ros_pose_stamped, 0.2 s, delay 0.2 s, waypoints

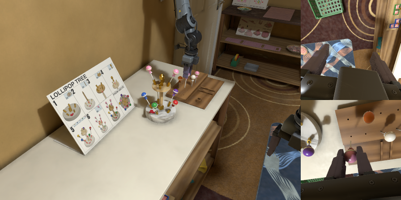R 160 -372 164, 2 -6 -100, -96 -27 0, 27. L 534 285 309, 0 0 -100, 0 -100 0, 94. Base. Camera 1113 354 814, -56 -60 -57, -73 68 1
right_pose: {position: {x: 0.1602, y: -0.3716, z: 0.1642}, orientation: {x: 0.798, y: -0.602, z: 0.024, w: 0.019}}
right_gripper: {position: 0.0269}
left_pose: {position: {x: 0.5344, y: 0.2849, z: 0.3085}, orientation: {x: -1.000, y: 0.000, z: 0.000, w: 0.000}}
left_gripper: {position: 0.0940}
base: {forward: 0.0000, left: 0.0000, turn_left: 0.000}

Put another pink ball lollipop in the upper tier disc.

right_pose: {position: {x: 0.2156, y: -0.3878, z: 0.2279}, orientation: {x: 0.809, y: -0.584, z: 0.046, w: -0.058}}
right_gripper: {position: 0.0000}
left_pose: {position: {x: 0.5345, y: 0.2847, z: 0.3085}, orientation: {x: -1.000, y: 0.000, z: 0.000, w: 0.000}}
base: {forward: 0.0001, left: 0.0000, turn_left: 0.001}
